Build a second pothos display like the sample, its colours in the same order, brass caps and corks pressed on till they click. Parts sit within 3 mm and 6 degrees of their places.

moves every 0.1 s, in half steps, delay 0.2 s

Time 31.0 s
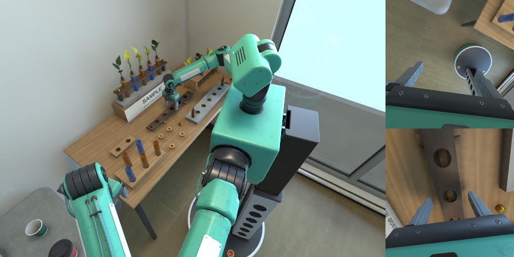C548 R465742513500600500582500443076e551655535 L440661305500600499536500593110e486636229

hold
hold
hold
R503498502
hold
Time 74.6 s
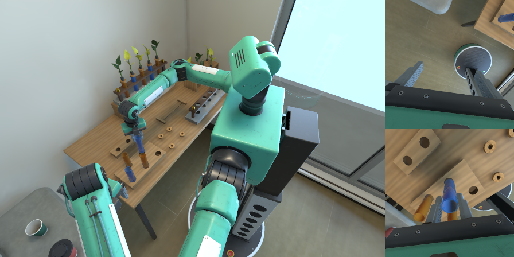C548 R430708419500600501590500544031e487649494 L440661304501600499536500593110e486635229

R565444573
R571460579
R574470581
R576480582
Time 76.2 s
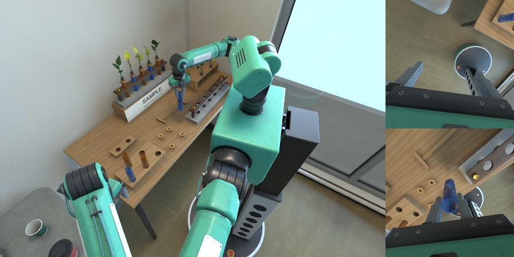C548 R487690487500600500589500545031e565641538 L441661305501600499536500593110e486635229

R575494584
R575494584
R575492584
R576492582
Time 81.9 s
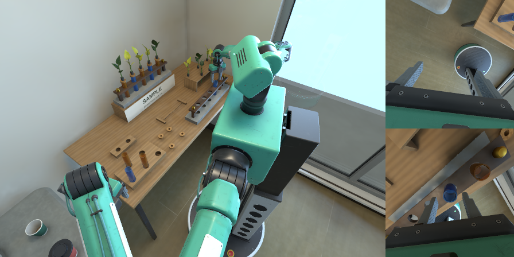C548 R543710552500600500589500546052e629640518 L441661305500600499536501593110e486635229

R438474412500492500500
R436486407500492500500
R437492405500490500500
R437496405500490500500
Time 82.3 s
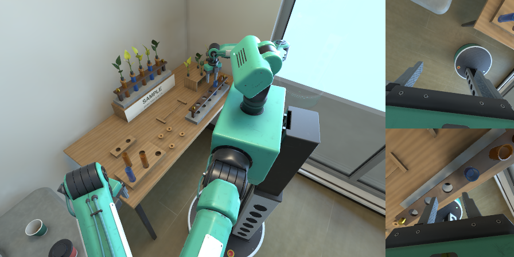C548 R531704535500600501586500551052e623639522 L441661305501600499536501593110e486634229

R436500407497490501500
R435502406497492501500
R435502406500492500500
R435504406500490500500
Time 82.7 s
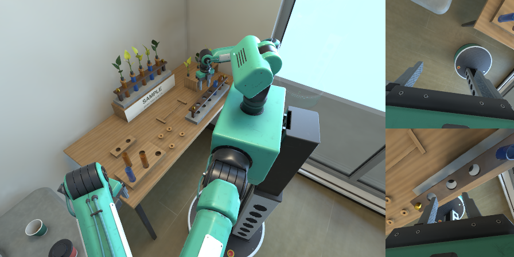C548 R518704515500600500583500556052e610640530 L441661305500600499536501593110e486635229

R436504407499490502500
R436504407499490502500e389506528 Le500500500
R437504405500490500500e379504525
R436502407500490500500e370502517
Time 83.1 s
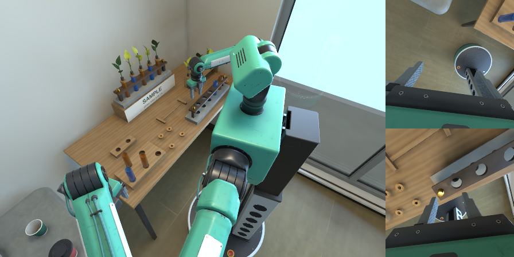C548 R504705495500600500578500562052e588643536 L441661305500600499536501593110e486635229

R436504407498490499500
R436502407499490502500
R436504407499490502500
R438504408499492502500
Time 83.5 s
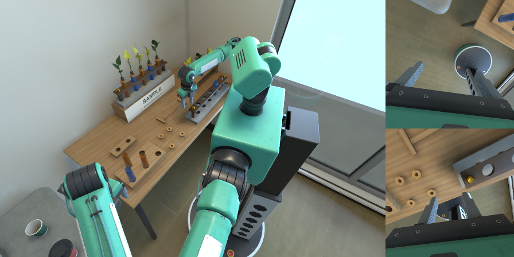C548 R491706475501600501574499568052e560644537 L440661305501600499536501593110e486635229

R438504408499492502500
R436504407499490502500
R437504405500490500500
R436504407500490500500e380506442
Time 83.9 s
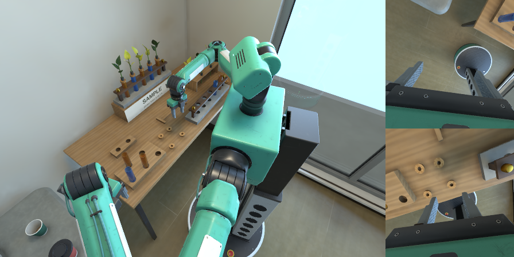C548 R477707456500600500569500572052e532646531 L440661304500600499536501593110e486635229

R438502408499490502500e391502437
R438502408499490502500
R438504408499490502500
R437504410499490502500
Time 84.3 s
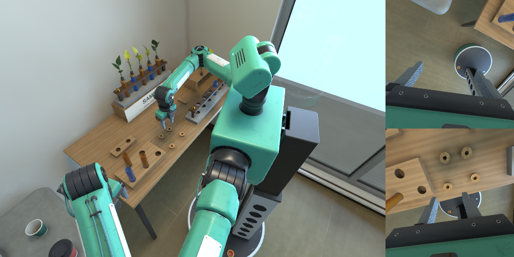C548 R464708436500600501564499577052e509647517 L440661304501600499536501593110e486635229

R437506410499490502500
R439508411499492502500
R439508411499494502500
R441510414500496500500
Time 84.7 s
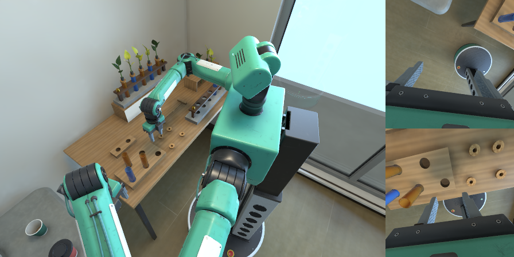C548 R451710416500600500558500581052e491650499 L440661304501600499536501593110e486635229

R445514422500496500500
R456518439
R471518460499498502500
R486514481
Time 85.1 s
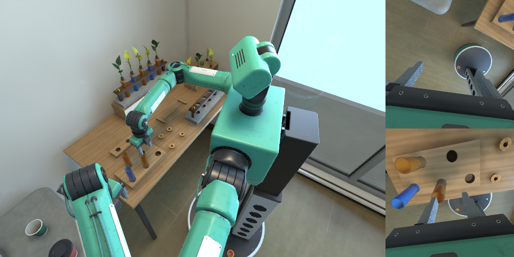C548 R439713399501600501556499583052e480652482 L440661304501600499536500593110e486635229

R496506495
hold
hold
hold
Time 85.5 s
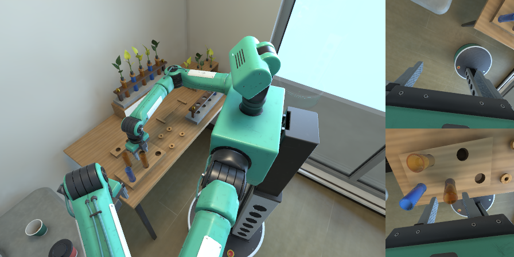C548 R437715396501600500556499583052e479653479 L441661304501600499536501593110e486635229

hold
R503498502
R505498503
R505498503
hold
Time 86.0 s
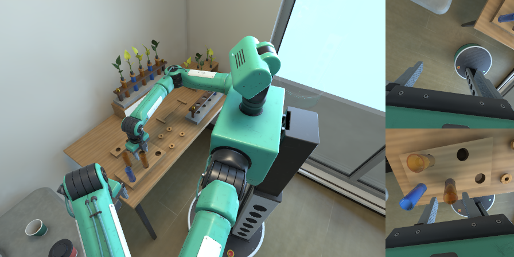C548 R437715396501600500556500583052e479653479 L440661304501600499536500593110e486635229

R503498502
hold
R503500502
R503508499
R504518500
R504526500
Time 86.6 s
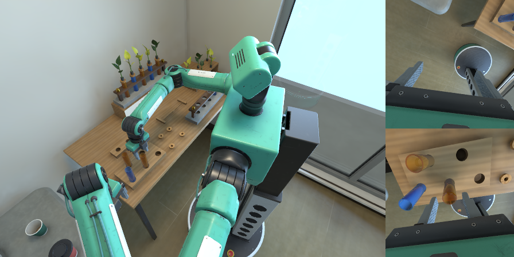C548 R437715396501600500556500583052e479653479 L440661304501600499536500593110e486635229

R503528502
R502524501
R502516501499500502460
R502510501499500502460
